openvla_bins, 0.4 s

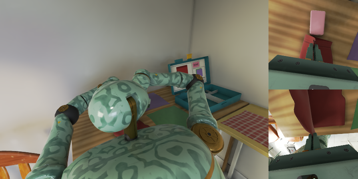R 4 152 639, -13 94 30, 88 -3 47, 4. L -145 123 873, -12 76 64, 89 -20 41, 5. Base. Camera 544, -8 -91 -40

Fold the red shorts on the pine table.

162 138 150 124 125 134 12 146 133 140 133 125 132 0 128 128 128
